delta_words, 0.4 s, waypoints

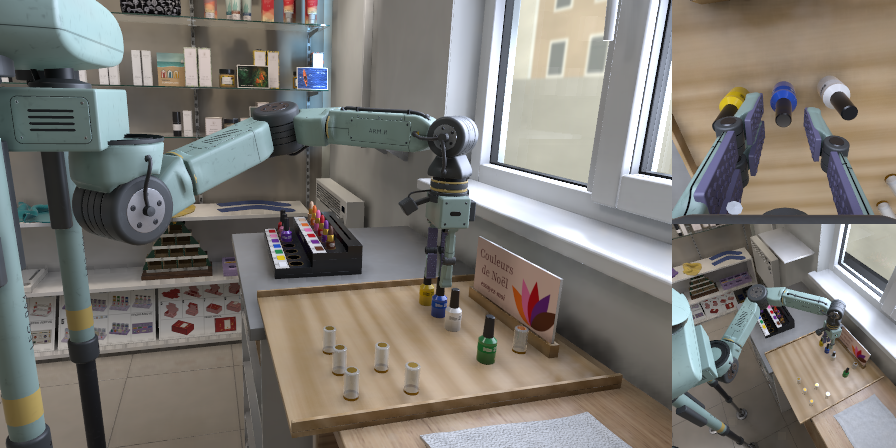R 199 309 845, 0 100 0, 12 0 -99, 35. Base. Camera 402, 1 25 97, 100 -2 0

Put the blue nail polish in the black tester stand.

R down 21 B500500500
